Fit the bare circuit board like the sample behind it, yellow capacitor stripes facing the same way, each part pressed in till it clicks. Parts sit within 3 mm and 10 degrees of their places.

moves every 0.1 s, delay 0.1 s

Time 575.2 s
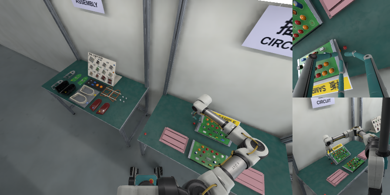C554 R616750370518598496495505600025t500480700i516510699m484509699e632661285

R498536502500495498500
R499527500500497499500e495507507
R499515499e498503502
R499506499
R499500499
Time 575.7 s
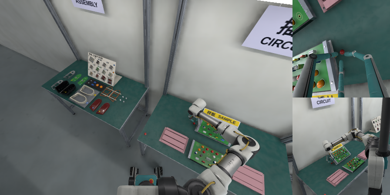C554 R615764371521598497489506599025t500480700i516510699m484509699e629666290

hold
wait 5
R499498498
hold
hold
hold
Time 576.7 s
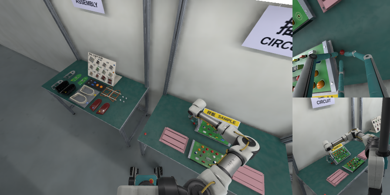C554 R615764371521598497489506599025t500480700i516510699m484509699e629666290

R500503499500499500500
R500508499
R501511499
R501512499
R501512498
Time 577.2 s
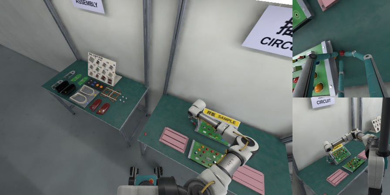C554 R616767371521598497488506599025t500480700i516510699m484509699e629667290

R500513498
R500512499
R499510499
R499506499
hold
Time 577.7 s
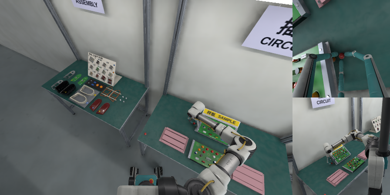C554 R616773371521598497488506599025t500480700i516510699m484509699e628670291

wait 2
Rt500505500i496497500m504498500
hold
Rt500505500i496497500m504498500
Rt500501500i499500500m504498500
Rt500509497i489494496m511494496
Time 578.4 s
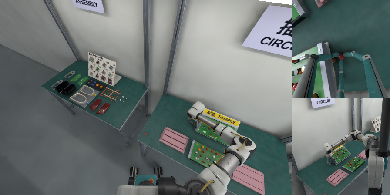C554 R616774371521598497488506599018t500485700i514508700m486508700e628670291

Rt500518493i478487490m522487490
Rt500525489i469482484m529482484
Rm528482485
Rt500522491
hold
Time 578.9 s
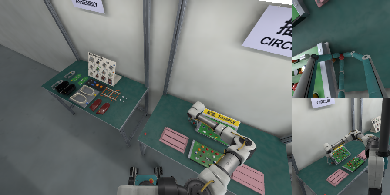C554 R616774371521598497488506599013t500488698i512507699m489508699e628670291

hold
R499489499
R498478499
R496462500
R495452498
R496444494500498500500e509479489
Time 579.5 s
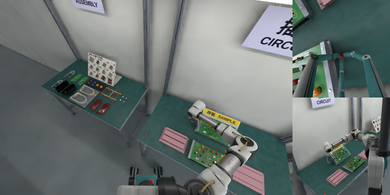C554 R616768371521598497488506599013t500488698i512507699m489508699e629668290

R499444486500495501500
R504452469500492502500
R508465453500490502500
R511479441500489502500
R512487438500489502500t500521492i469483485m527481486
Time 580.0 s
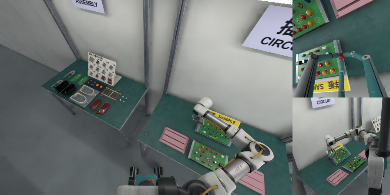C554 R616746362519598500480504598013t500488698i512507699m489508699e636660277

R512494436500489503500
R512498436500489503500
R513502436500489502500
R513506437500488502500
R515510439500488502500
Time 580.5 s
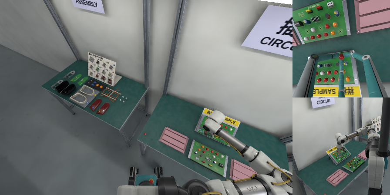C554 R622744335515599504463502593013t500488698i512507699m489507699e643657248

R518514441501488502500e495492432
R521519445501489502500e492492436
R520524451501489502500e490493445
R511526458500491502500e491492459
R501526466500492501500e493493472
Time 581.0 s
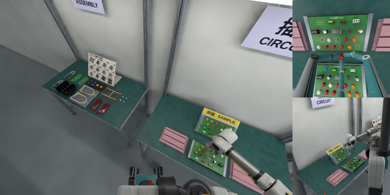C554 R630752312512599508447500585013t500488698i512507699m489507699e641654220

R494522476e496495484
R493519485501497500500e498497492
R494512493i469482484m527480485
R497506497500499500500
R498500500
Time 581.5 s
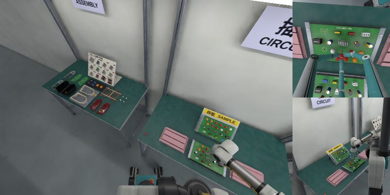C554 R629761301510599509441498580013t500488698i512507699m489507699e639652213

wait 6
R499499500
hold
hold
R500506500
R500513500
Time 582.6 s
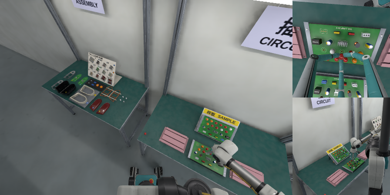C554 R629762301510599509440499580013t500487698i512507699m489507699e639652213

R500517500
R499516499
R499511499
R498507499
R499504500t501520493i470482484m528481485
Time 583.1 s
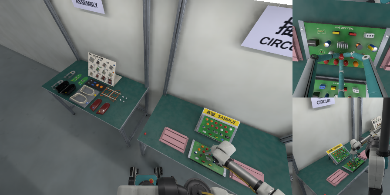C554 R629768301510599509440499580013t500487698i512507699m489507699e640652216

R499503500
hold
hold
hold
R499502500
R499505500
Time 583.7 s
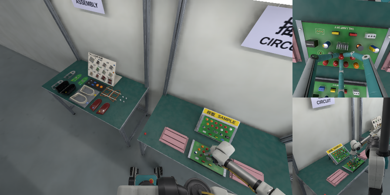C554 R629770302510599509440499580013t500487698i512506698m489506699e641652217

R499507500
R499507499
R500509499
R500509499
R500509499t500524491i471484487m528484486
